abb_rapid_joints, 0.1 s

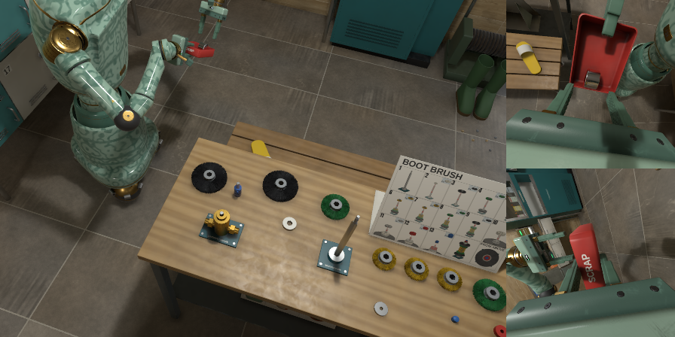R joints 65 24 -65 124 70 -67 -60, 439 88 904, 23 81 -54, -13 -52 -84, 34. L joints 83 59 -65 105 142 -100 148, 482 213 905, -14 -54 -83, -96 27 -1, 62. Torso joints 214. Base. Camera 919 -1210 1994, -7 57 -82, 98 21 6
T_ROB_R: MoveAbsJ [64.7,24.5,-64.5,123.7,69.7,-67.2,-60.4], vmax, fine, tool0;
T_ROB_R: g_MoveTo 34.0;
T_ROB_L: MoveAbsJ [82.8,59.2,-64.9,104.8,141.7,-99.6,148.0], vmax, fine, tool0;
T_ROB_L: g_MoveTo 61.7;
Set_torso [213.8];
Set_base [0.0,0.0,0.0];

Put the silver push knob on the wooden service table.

T_ROB_R: MoveAbsJ [64.0,25.0,-65.6,121.4,70.0,-64.0,-62.8], vmax, fine, tool0;
T_ROB_R: g_MoveTo 24.8;
T_ROB_L: MoveAbsJ [81.7,58.0,-66.2,102.4,141.2,-99.2,146.3], vmax, fine, tool0;
Set_torso [238.0];
Set_base [-0.2,0.0,0.0];
